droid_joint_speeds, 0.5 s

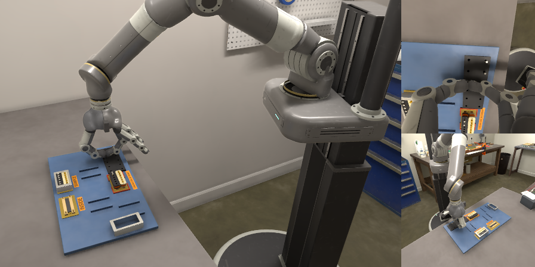R joints -20 55 -32 90 24 53 120, 669 -27 907, 2 0 -100, -95 -30 -2, 0, tips 0 -12 158, 30 123 158, 0 9 160, -30 122 159. Torso joints 856. Base. Camera 514 966 1566, -13 -85 -51, -99 12 4

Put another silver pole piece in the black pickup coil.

[-0.01, -0.03, -0.02, 0.00, -0.02, 0.03, 0.00, 1.00, 0.000, 0.014, -0.006, 0.000, -0.022, 0.015, 0.000, -0.017, -0.011, 0.000, -0.026, 0.017, 0.000, 0.000, 0.000, 0.000]
